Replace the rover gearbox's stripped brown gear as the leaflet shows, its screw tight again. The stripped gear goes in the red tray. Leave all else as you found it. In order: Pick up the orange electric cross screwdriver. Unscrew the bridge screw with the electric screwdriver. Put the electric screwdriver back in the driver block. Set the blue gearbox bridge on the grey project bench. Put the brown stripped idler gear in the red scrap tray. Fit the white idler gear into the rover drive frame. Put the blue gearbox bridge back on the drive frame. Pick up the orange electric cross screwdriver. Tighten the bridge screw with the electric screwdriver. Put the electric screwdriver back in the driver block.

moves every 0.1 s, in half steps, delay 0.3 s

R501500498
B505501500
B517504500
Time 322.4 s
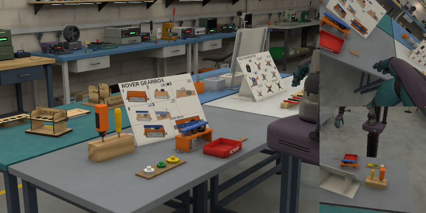C514 R640589681500600500444500583096t515488623i521606624m504606625r487607622l472604602e636484594

R497500501 B534508500
B547512500
B553513500
B550512500
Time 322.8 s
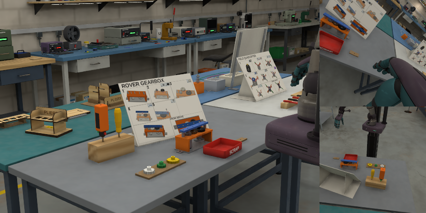C514 R637589684500600500444500583096t515488623i521606624m504606625r487607622l472604602e631484599

B540509500
B524506500
hold
hold
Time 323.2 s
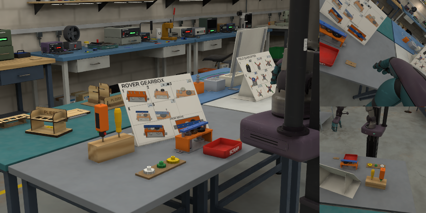C514 R618590701500600500443501582096t515488623i521606624m504606625r487607622l472604602e616484612

hold
hold
hold
hold
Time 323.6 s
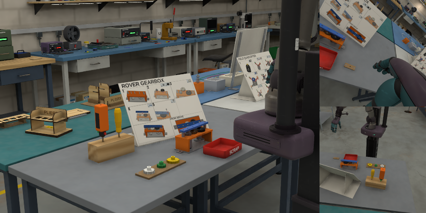C514 R619589700500600500444500583096t515488623i521606624m504606625r487607622l472604602e614484613

hold
hold
hold
Rr500499500
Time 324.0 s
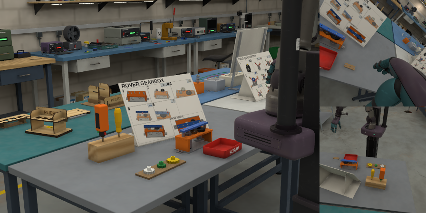C514 R619589700500600500443500582096t515488623i521606624m504606625r487607622l472604602e614484614

Ri501500500m501500500r500482501l500495503
Ri502500500r501452490l503467506
Ri502500500m502500500r502438461l507440489
Rr502458450l507444459
Rr501485463l502473455
Rr501499482l501496474
